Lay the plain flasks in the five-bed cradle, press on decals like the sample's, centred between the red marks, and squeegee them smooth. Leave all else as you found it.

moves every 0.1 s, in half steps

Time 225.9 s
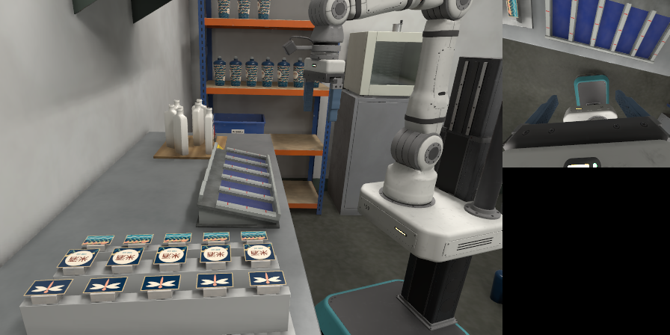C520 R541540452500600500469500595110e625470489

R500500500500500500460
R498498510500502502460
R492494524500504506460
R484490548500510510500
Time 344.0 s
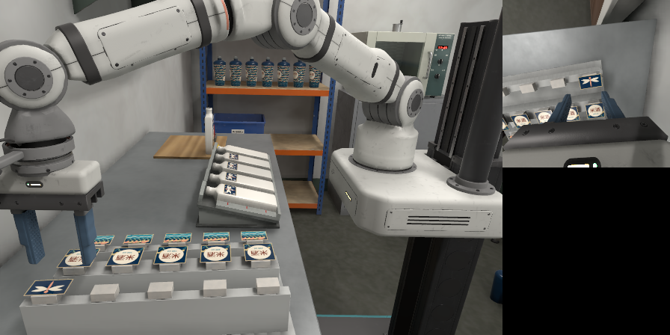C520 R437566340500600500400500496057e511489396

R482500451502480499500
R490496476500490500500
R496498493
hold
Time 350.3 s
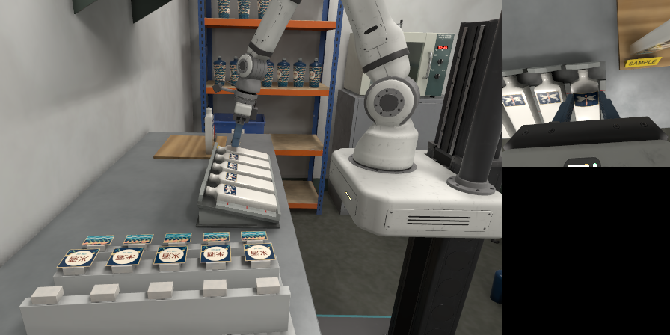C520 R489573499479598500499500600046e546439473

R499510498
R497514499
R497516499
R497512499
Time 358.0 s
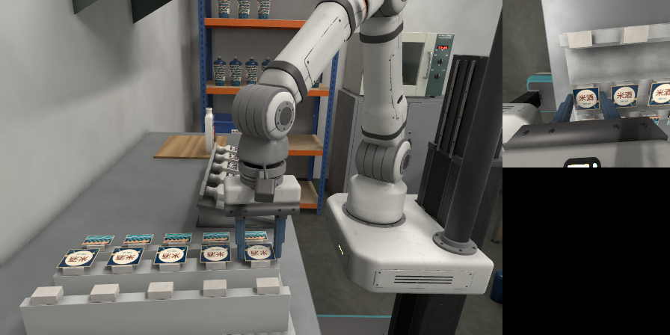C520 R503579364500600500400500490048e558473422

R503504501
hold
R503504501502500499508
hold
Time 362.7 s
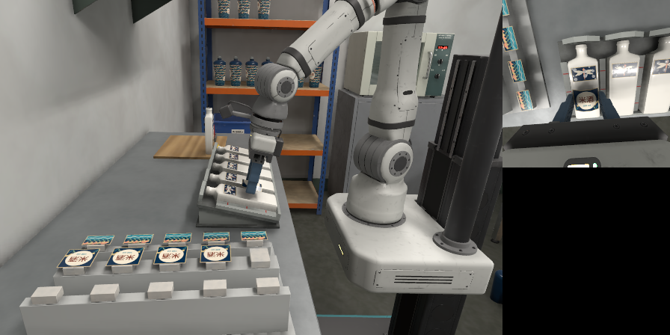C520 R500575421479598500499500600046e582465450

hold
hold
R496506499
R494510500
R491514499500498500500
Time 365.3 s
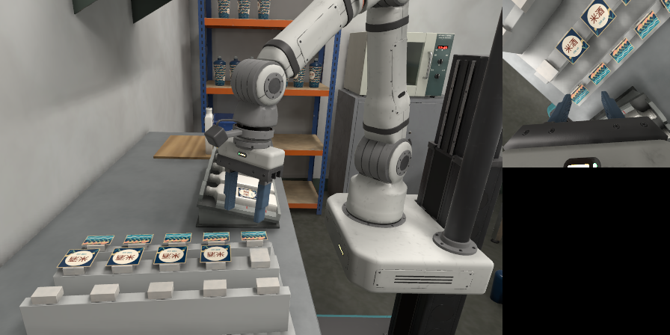C520 R497572385491599495419495559057e566468437

R472500438506444494500
R470498440506442494500
R472498440504442494500
R473498443505446496500
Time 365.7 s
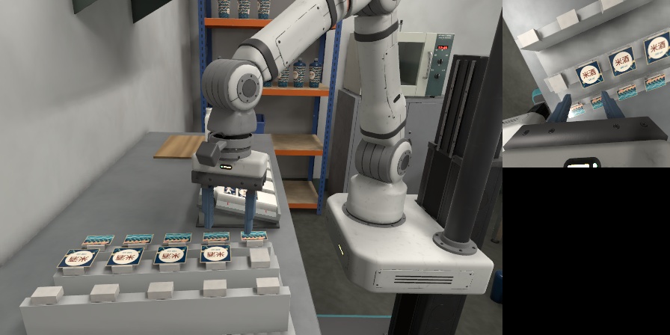C520 R490572370498600498401498515057e556473427

R476500447505452496500
R483500459503462497500
R488500475501474497500
R494498489
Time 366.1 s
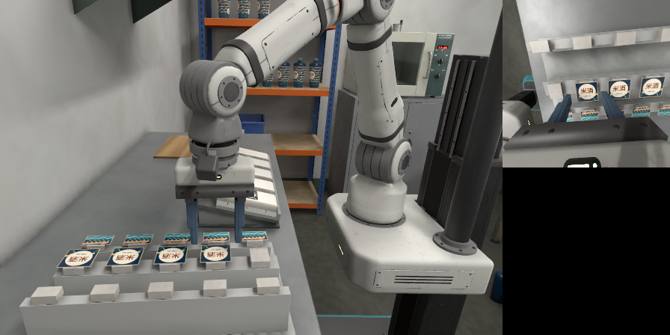C520 R486572363500600500401500490057e550477419

hold
hold
R500500500
R500500500500500500496
R500506500
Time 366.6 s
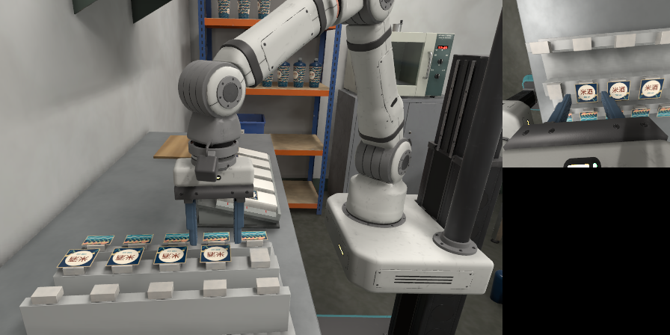C520 R486572363500600500401500490053e549477419

R499512503
R499520503500502500500
R499524503
R499522503
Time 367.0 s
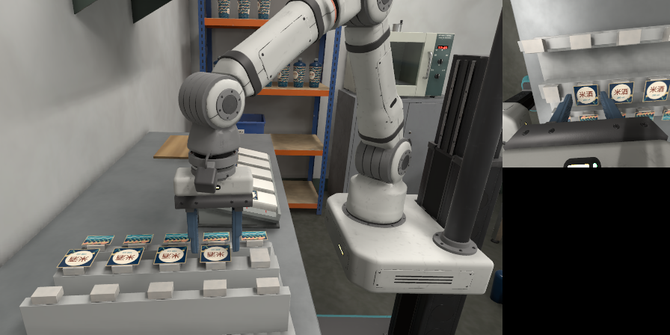C520 R486576363500600500400500490053e548478418

R501520502
R501514502
R500510500500500500490
hold
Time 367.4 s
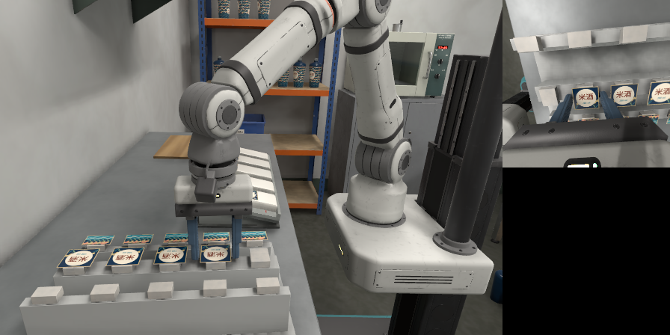C520 R486579363500600500400500491053e547479418

R500502500
hold
R500502500
R500502500500500500504
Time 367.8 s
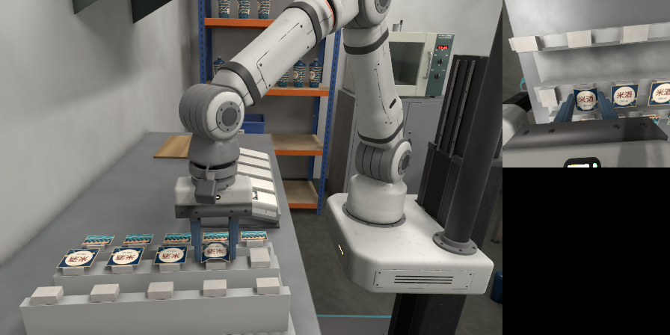C520 R486580363500600500400500491043e547479417

hold
hold
hold
hold
hold
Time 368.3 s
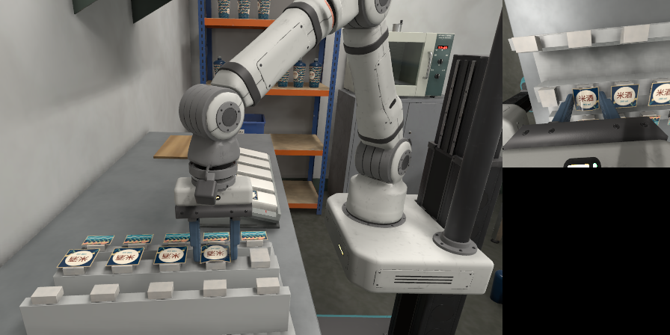C520 R486580363500600500400500491047e547479417

R500490500
R501480504498504501500
R504474520499514503500
R507472540499524503500
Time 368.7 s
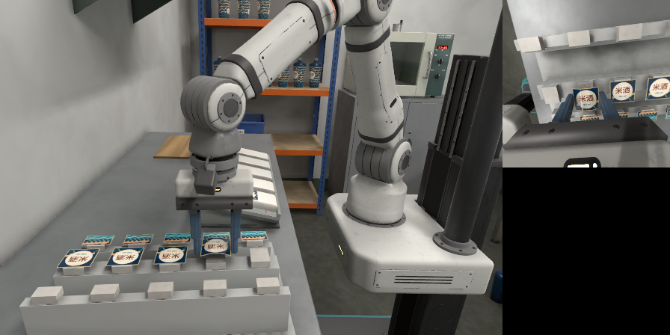C520 R486576365499600500400499495047e549477420

R510474562497538503500
R513482580495548504500
R517486591494554506500
R516488594494556506500
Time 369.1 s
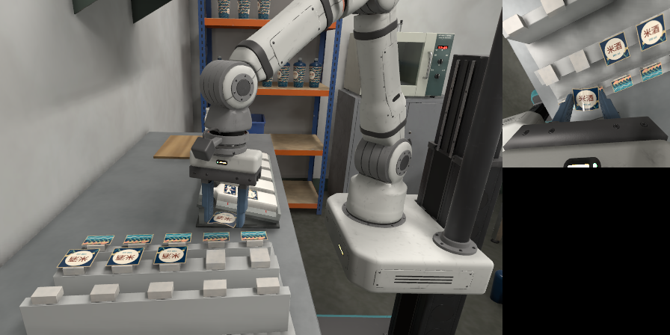C520 R489572381495600496404497528047e558471431

R516488594496556506500
R515490592496558506500
R515494592496558506500
R516500594495556504500
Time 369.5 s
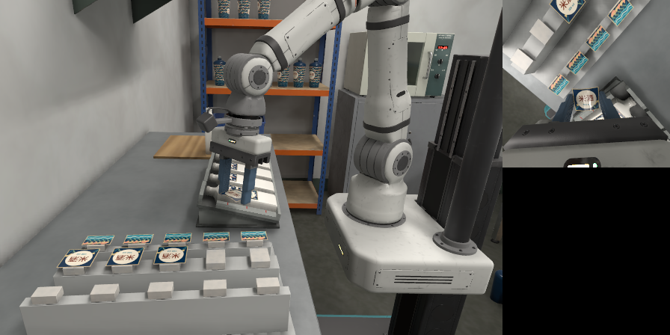C520 R492570398490599495422495562047e569467443

R516506594495556504500
R516510594496556506500
R516512594496556506500
R514512594496556506500
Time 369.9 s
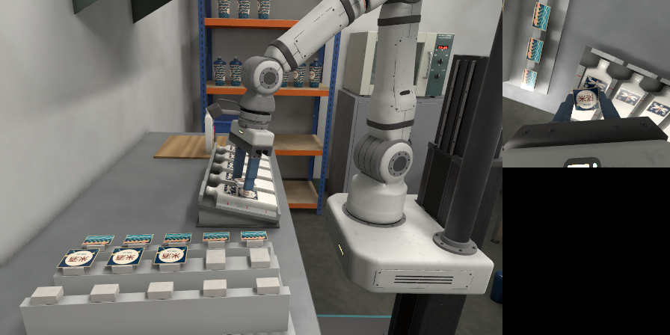C520 R496572419484599496454496589047e579465449

R514512590496554506500
R514510584497550503500
R510508564499538503500
R505506542499524503500
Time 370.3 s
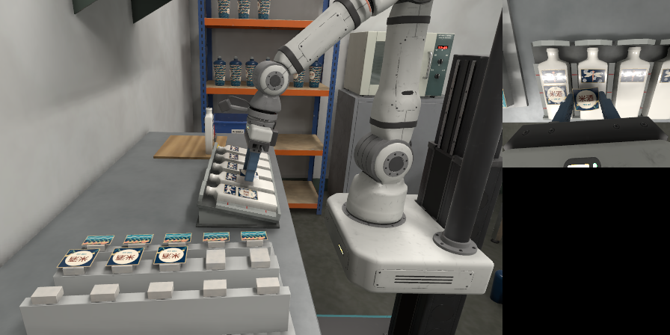C520 R499575438480598499494499600047e586465452

R502502520501512502500
hold
hold
hold
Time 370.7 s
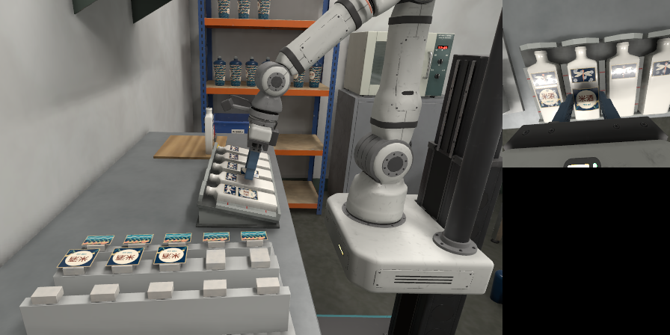C520 R499575441479598501499499600047e587465452

hold
R499504498
R499510498497500499500
R497514499
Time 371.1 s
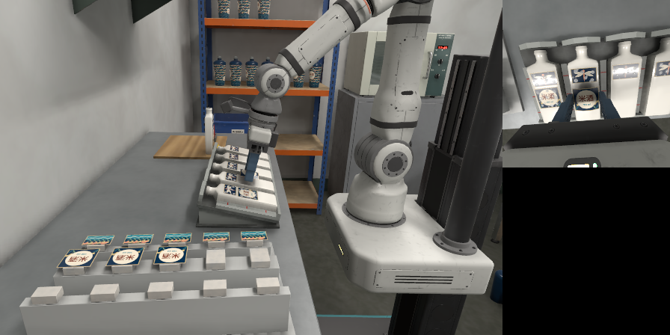C520 R499576441480598500499500600047e586465452

R496516499
R497512499500498500500
R500506500500498500510
R500502500
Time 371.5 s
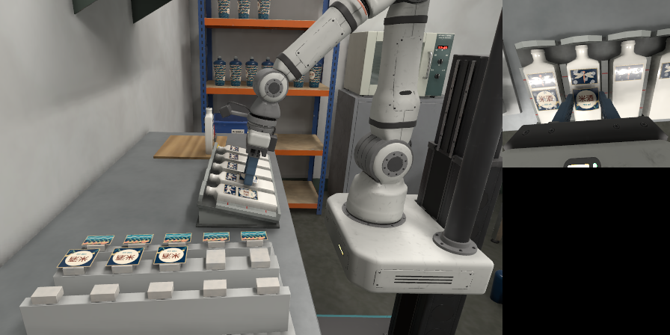C520 R499579441480598499498500600049e583465451

hold
hold
hold
hold
R502492499
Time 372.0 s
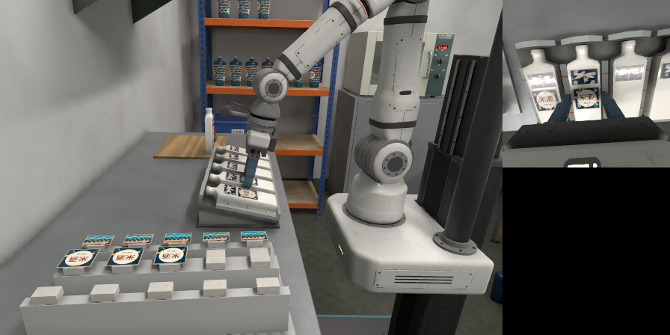C520 R499579441480598499498500600057e583465451

R504482494500498500500
R507476475502488499500
R506476452502476499500
R505482425503462497500
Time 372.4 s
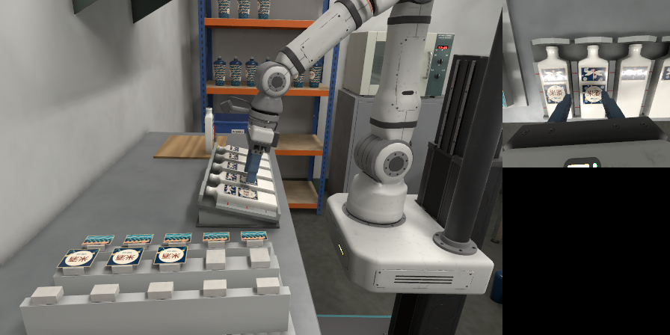C520 R500575437480598499492499600057e586465452

R502490403504450494500
R502496390506444494500
R502498388506442494500
R502498388504442494500
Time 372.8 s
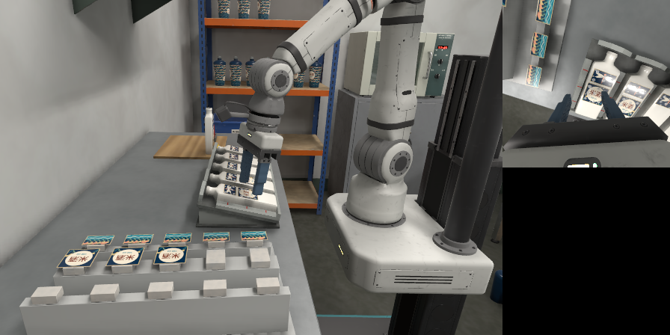C520 R500573413485599497452496588057e579465449

R496500390504442494500
R481500395504442494500
R464500402504442494500
R446500410504444494500
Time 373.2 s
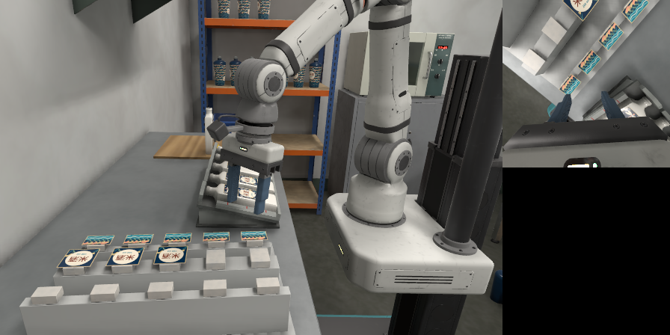C520 R496572391491600496419495559057e567468439

R433498417504444494500
R426498419504442494500
R424500421504442494500
R427500425504446494500
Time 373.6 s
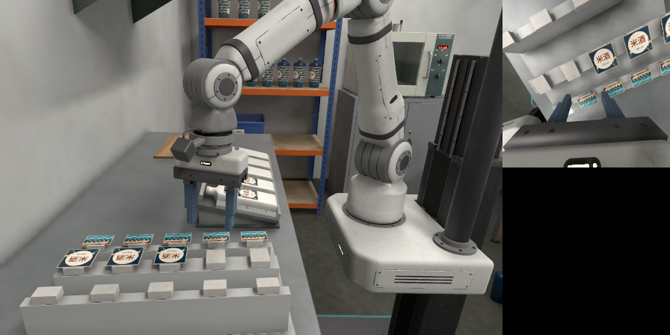C520 R481572373497600498402498520057e550475425

R434498431505450496500
R450498449503462497500
R468500466501476497500
R484498484500488500500
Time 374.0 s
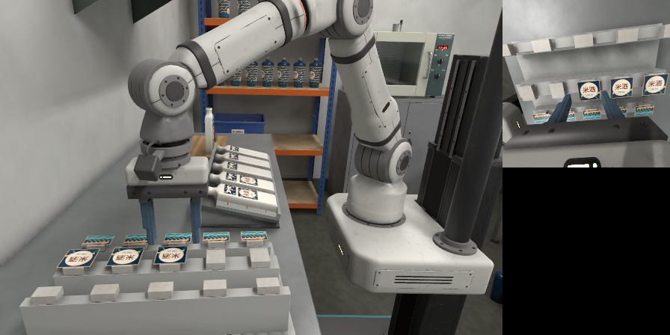C520 R469571362501600500400501491057e538484415

hold
hold
hold
R500508500498502501496
